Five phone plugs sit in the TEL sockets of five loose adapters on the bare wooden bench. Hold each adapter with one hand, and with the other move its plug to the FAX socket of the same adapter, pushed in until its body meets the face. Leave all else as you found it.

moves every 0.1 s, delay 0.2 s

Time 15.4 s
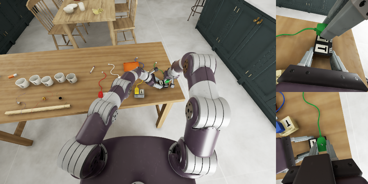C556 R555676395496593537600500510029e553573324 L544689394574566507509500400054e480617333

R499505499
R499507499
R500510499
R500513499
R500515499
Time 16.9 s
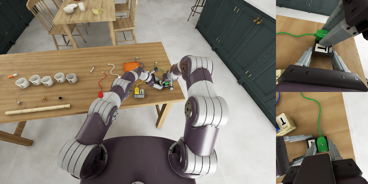C556 R555682395496593537600500510045e553577326 L544689394574566507510500400075e480617333

hold
hold
hold
R499494499 L495494499
R499487499 L489487498
R496478500500499499500 L480474499501499501500
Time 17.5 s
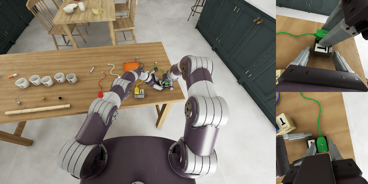C556 R555682395496593537600500510045e553577325 L544689394574567507509500400076e480617333

R490472501500497499500 L474464500500498501500
R476475507501495500500 L467465506500496500500
R463482515503493501500 L462473513500493500500
R454490521503491501500 L461486518499491500500
R450496522503490501500 L461494520499491500500
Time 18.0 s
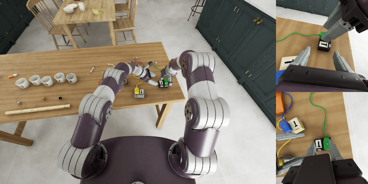C556 R548671398495592538599500515045e550571323 L531675397574567511515501401076e474600333

R449498522504490501500 L460499520500491500500
R450499521504490501500 L461498520500490501500
R453498518504491501500 L465498518500491501500
R460498515503492501500 L471498515500492500500
R471499511502494501500 L479499511500494500500
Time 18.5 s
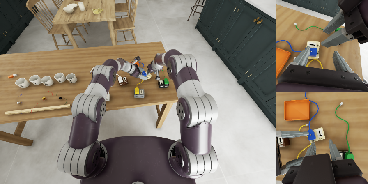C556 R523669409487590542595499532045e539576327 L511672407570567523531500405076e463597334

R482500506502496501500 L487499506
R492499502 L494499502501499500500
L499499500501499500500
R500499499 L500499499
hold
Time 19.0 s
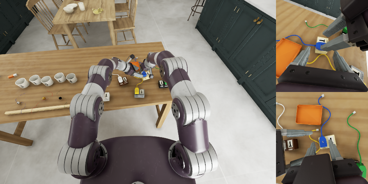C556 R512669413483589543592499539045e534582329 L503672411569567528538500407076e459598335

hold
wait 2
R501499499 L502499498
hold
R501499499
hold
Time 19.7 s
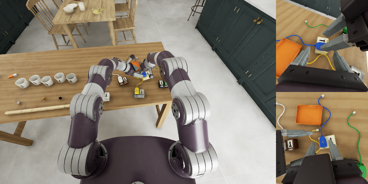C556 R513669413483588543592499539045e534582330 L503672411569567529538500408076e459597335

hold
R501506500500500501500 L502509499
R501513502500499501500 L505520500499499500500
R500519503500499501500 L509528502
R499520503 L512529504
R500518501 L513524504
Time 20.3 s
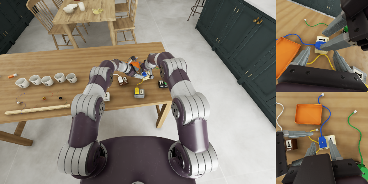C556 R513672414482588543592500539045e534584331 L504677412569567529539500408076e460601336

R500514499 L512517504
R500508498 L508509502
R500503499 L504504500
R500500499
hold
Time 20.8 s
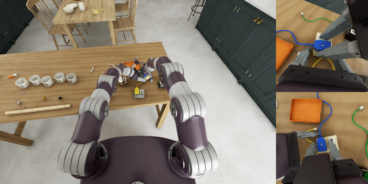C556 R512681415481588543592500539045e534591332 L510688414568567528539499408076e463615337

R500499498500500500475 L500499499500499500468
hold
R500499499
hold
hold
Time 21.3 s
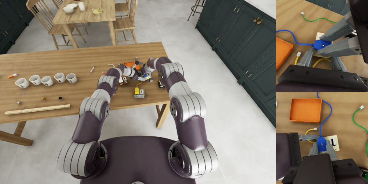C556 R513681415481588543592500539029e534591333 L510689414568567529540499408054e463616337

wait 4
L499498498
hold
hold
hold
R500496499 L500499498
R500492499 L500500498501501500500
R500488499
R500486499
R500484499
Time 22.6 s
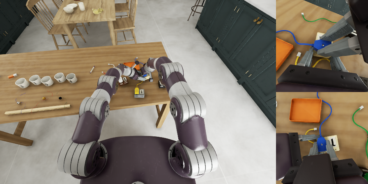C556 R512680415481588543592500539029e534591332 L510688414569567529539500408054e463616337

R501484499
R504490501
R509495502
R515499505
R519500508
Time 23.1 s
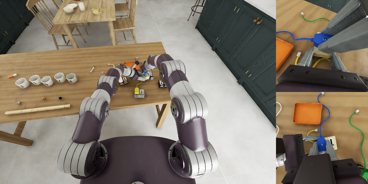C556 R514675416481588543592500540029e535587332 L510689414568567529539500408054e463616337

R516501506
R511502503
R505501501
R502500500
hold
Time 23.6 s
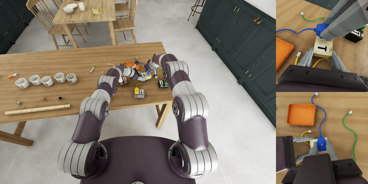C556 R520675418481588543592501540029e538590333 L510689414568567529539500408054e463616337

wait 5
R500500498
R500503498
R500505498
R500508499
R500510499
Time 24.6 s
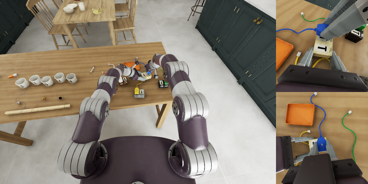C556 R521676419481588543592501539029e539590334 L510689414568567529539500408054e463616337

R500513499
R500515499
R500511499
hold
R500503499
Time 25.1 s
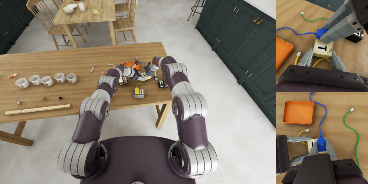C556 R521680419481588543592501540029e539593335 L510689415568567529540500408054e463617337

R500501499
R500500499
hold
hold
R500500499500500500516 L500500499500500501522
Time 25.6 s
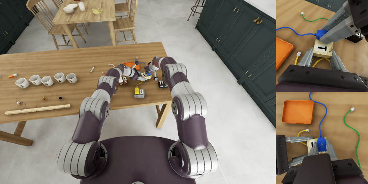C556 R521681419481588543592500539029e539594335 L510689414568567529539500408054e463616337

hold
hold
hold
hold
hold
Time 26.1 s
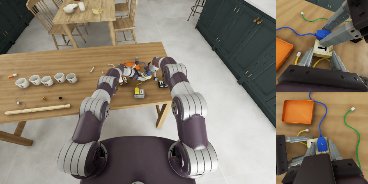C556 R521681418481588543592500539045e539594334 L510689414568567529539500408054e463616337

hold
hold
hold
hold
R500495499 L495494496
R500489498 L491487494
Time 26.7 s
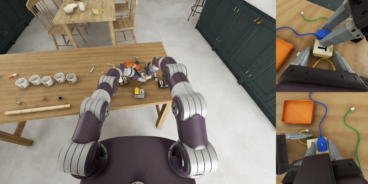C556 R521681418481588543592500539045e539594334 L510689414568568529539500408076e463616337

R499480494 L485475490501501499500
R498474488500502500500 L481467484501502499500
R492476477500505499500 L480466476500505500500
R486482465500508499500 L481472469500508500500
R482490458499510500500 L483484465500510500500
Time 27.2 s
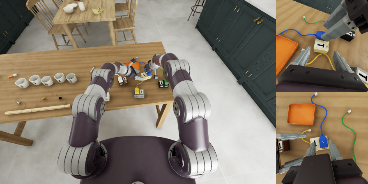C556 R520673415482588544593500537045e538586332 L504678409569566529538501408076e460603335

R480496455499510500500 L484493464499511500500
R478500454499511500500 L485499463499512500500
R477501454499511500500 L485500462499513500500
R476501455499511500500 L486500461499513500500
R477500455499512500500 L486500462500512500500
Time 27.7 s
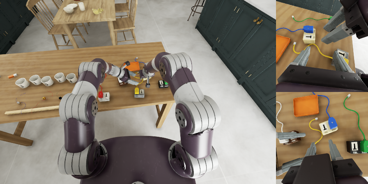C556 R511669394491588547598500520045e531570320 L495673392573566516521501402076e453588331

R479500458500511500500 L488500464500511501500
R482501464500509500500 L490500469499510501500
R487501475499507500500 L493500477499508500500
R492501484499504500500 L495500486499505500500
R496501492499502500500 L498500493
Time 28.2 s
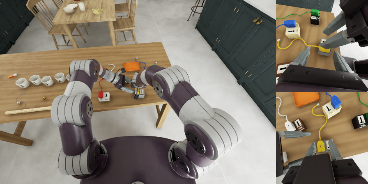C556 R500669374499588548600500502045e525570304 L489673375575567502502501400076e449583328

hold
hold
hold
hold
hold
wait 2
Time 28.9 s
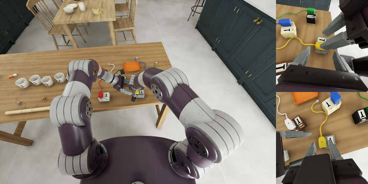C556 R499670371501588547600500499045e523570301 L488673372575567499499500400076e448582327

L501499500
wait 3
R500504499 L503508499
R499510500500499501500 L506517499
R500517502 L510525499
R500520503 L514527500
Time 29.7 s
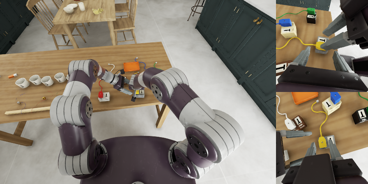C556 R499670371501588547600500499045e523570302 L488674373575567499499500400076e448583327

R500518502501500500500 L515525499
R501514500 L514517498
R501508498 L509509498
R501503498 L505504499
R500500499 L502501499
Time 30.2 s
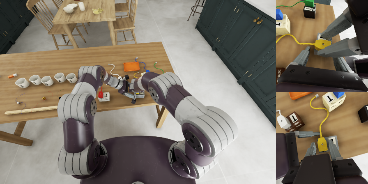C556 R498680372500588547600500500045e522578304 L495687372575566499499500400076e452593330

L501500499
hold
R501499499500500500475 L500499499500500501468
hold
hold
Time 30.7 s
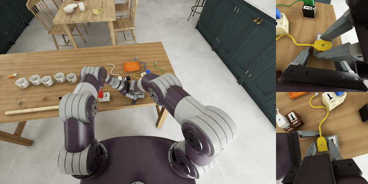C556 R498681372500588547600500500045e522579304 L496688372575567499499500400076e453594330

R500499499
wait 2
R500495499 L501500500
R500491499
R500488499
R500487498 L500502499
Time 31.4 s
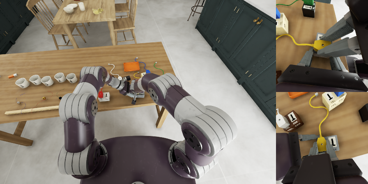C556 R498681372500588547600500500029e522578304 L496688372574567499499500400054e453594330

R500487498
R501489498 L501501499
R505492499
R510495500
R517498500
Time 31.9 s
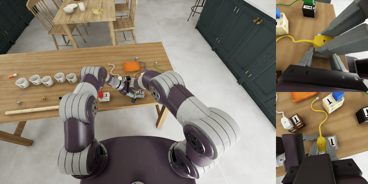C556 R498675372500588547600500500029e523574303 L496688372574567499499500400054e453594331

R521501499
R519502499
R512502499
R506501500
hold
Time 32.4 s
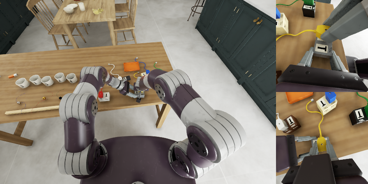C556 R506675372500588547600501500029e527572303 L496688373574567499499500400054e453594331

R501500499
hold
hold
hold
hold
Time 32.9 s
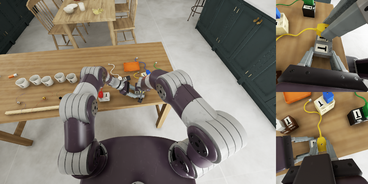C556 R508675373500588547600500500029e527573303 L496688373574567499499500400054e453594331

R500500499
R500501499
R500503499
R500505500
R500508500
R501510499
R501513499
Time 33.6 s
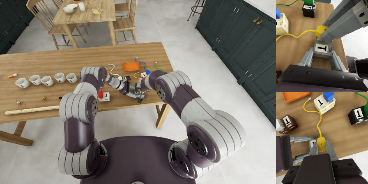C556 R508677373500588547600500500029e527574303 L496688373574567499499500400054e453594331

R501515499
R501512499
R501508499
R501504499
R501501499
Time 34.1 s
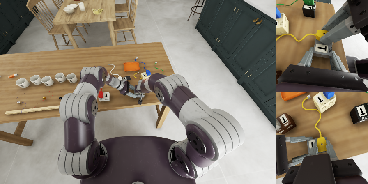C556 R508681373500588548600500500029e527578304 L496688373574567499499500400054e453595331

hold
hold
R501501499500500500516 L501501499501500500522
hold
R500500499
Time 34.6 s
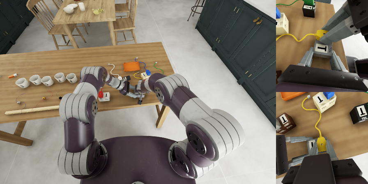C556 R508681373500588548600500500030e527578304 L496688373574567499499500400056e453594331

hold
hold
hold
L500499499
hold
hold
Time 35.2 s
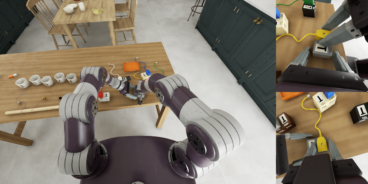C556 R508681372500588547600500500045e527578303 L496689372574567500499501400076e453594330

R501494499 L495494499
R500488499 L489486500
R496478500499499500500 L481473502499499500500
R490472504499497500500 L474464505499497500500
R477476513499494500500 L468467512500494500500
R463484522500491500500 L464476520500491500500
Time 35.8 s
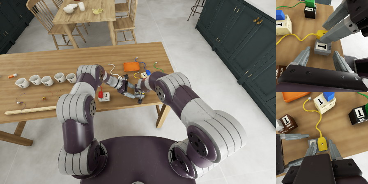C556 R506675373499588547600500501045e527571303 L490681373574567500501500400076e448587328

R456493529500489500500 L463488526499489499500
R453497531500488500500 L463496527499488499500
R452498531500487501500 L464499527500488500500
R452498529501487501500 L465498526501488501500
R457498526501489501500 L468499524501489501500
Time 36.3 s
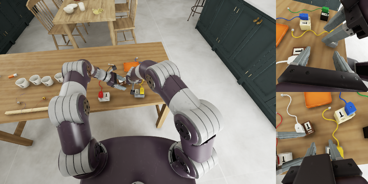C556 R489669385493589545599500516045e518572312 L473673383574566512516499401076e440585328

R463498521501490501500 L472499521500490500500
R473498516501492501500 L480499515500492500500
R484499510501495501500 L489499509501495500500
R494499504 L496499504
R499499500
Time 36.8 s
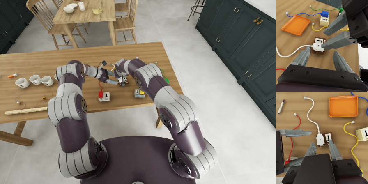C556 R468669397484589543594500534045e510584320 L457673395570567525534499406076e432590329

hold
hold
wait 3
L502498499
hold
hold
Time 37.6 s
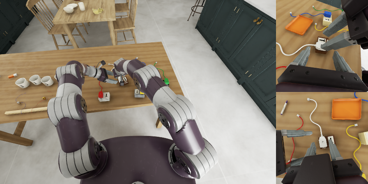C556 R466669399483588543593501536045e509586321 L456673396570566527536500407076e432591329

hold
R501505500 L503508500500499501500
R501512502 L506518500
R500518503 L511527502
R500520503501500500500 L514529504
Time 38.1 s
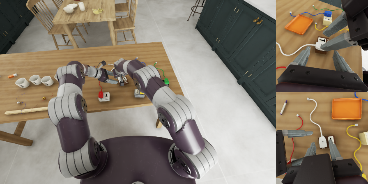C556 R466671399483588543593501536045e509586322 L457675397569567527536500407076e432591329

R500519501 L514524505
R501514499 L513516503
R501508499 L509509501
R501503499 L505504500
L503501500
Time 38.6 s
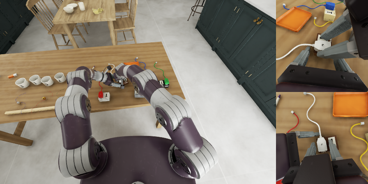C556 R466680400483588544593500536045e508594323 L463687399569567527536500407076e435602332

hold
L501499499
R501499499500499500475 L501498499500500500468
hold
R501499499500500500500
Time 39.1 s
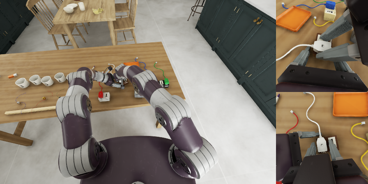C556 R466681400483588544593500536043e508595323 L464688399569567527536500407074e436603332

R501499499
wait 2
R501495499 L501500499
R501491499
R501488499 L500501499
R501485498
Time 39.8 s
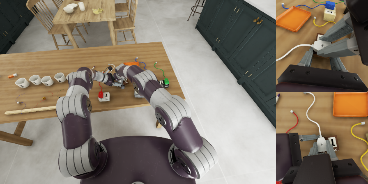C556 R466681400483588544593500536029e508595323 L464688399570567527536500407054e436603332

R501484498
R502486499
R505492501
R509495503
R516498505
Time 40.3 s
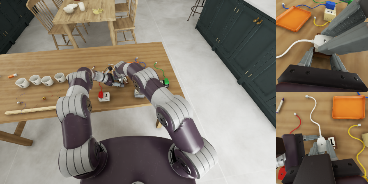C556 R466675400483588544593500537029e508591323 L464688399569567527536500407054e436604333

R521500507
R518501506
R512502504
hold
R502500500
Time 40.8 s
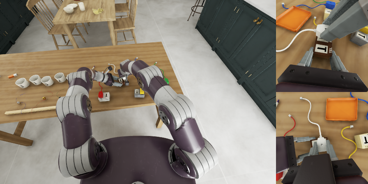C556 R473675403483588544593500537029e512589325 L463688399569567527536500407054e435604333

hold
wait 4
R501500499
R501501499
R501503499
R500504499
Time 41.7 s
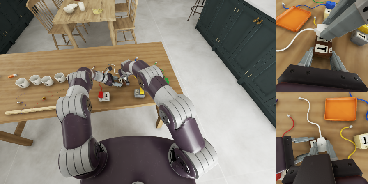C556 R474676404483588544593500536029e513590325 L463688399569567527536500407054e436604333

R501507499
R501510499
R501513499
R501516499500500499500
R502511499
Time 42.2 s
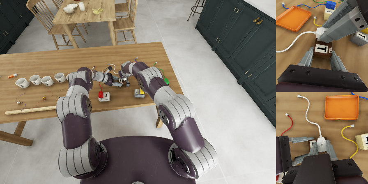C556 R474679404483588544593500537029e512592326 L463688399569567527537500407054e436604333

hold
R502503499
R502501499
R502500499
hold
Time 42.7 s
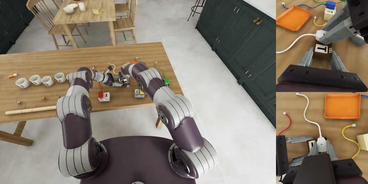C556 R474681404483588544593500537029e512594326 L463688400569567527537500407054e436604333

hold
R502500499500500500516 L501501499500500500522
hold
hold
hold
hold
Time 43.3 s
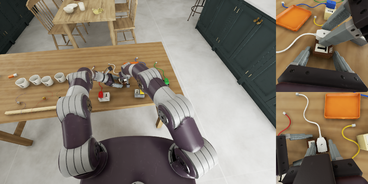C556 R474681404483588544593500537045e512594325 L464689399569567527537499407076e436604332

hold
hold
R501495499 L497494497
R500489498 L491487494
R498479493499500500500 L484474490
R494473487499501500500 L478465485501501500500
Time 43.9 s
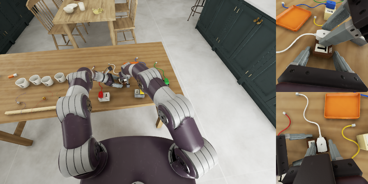C556 R474681404483588544593500537045e512593325 L463688399569567527537500407076e435603332

R484475477500503500500 L473465479501504501500
R473482468500505500500 L470473472500506501500
R466490463499507500500 L469485469499507500500
R463496462499507500500 L469495468499508500500
R463500462500508500500 L469499469499509500500
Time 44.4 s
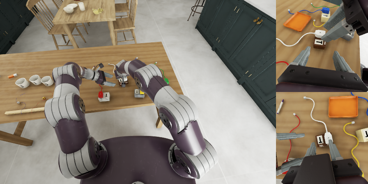C556 R467670395485588544594500533045e509583319 L451674390570567525533501406076e428589326

R463499462500508501500 L470499469499509500500
R463499462500508501500 L470499468500509500500
R463500462499507500500 L470499467500508500500
R465500466499507500500 L472499470500508500500
R470499471500506500500 L477500474499507501500
